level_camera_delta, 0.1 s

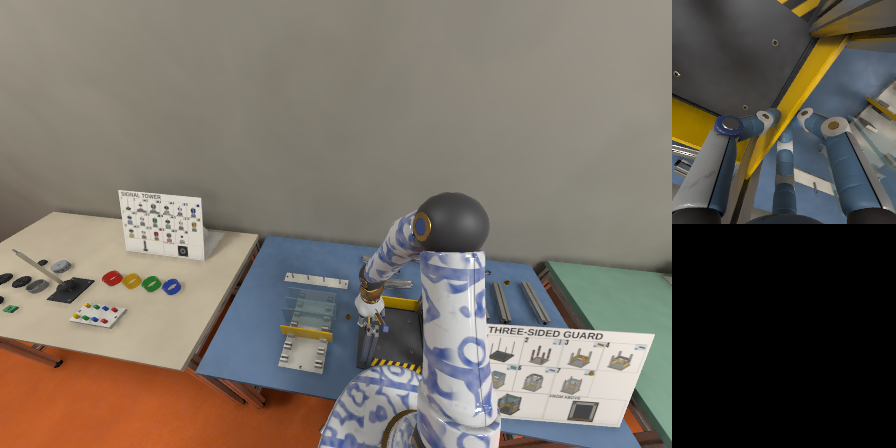R 110 765 354, 4 100 -1, -99 4 15, 2, tips 0 -12 146, 7 5 144, -5 4 146. Base. Camera 853, 0 67 74, 100 0 0

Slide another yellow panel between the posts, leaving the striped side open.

R500514500501500500498t500512494i489493493m512490491 B500500500
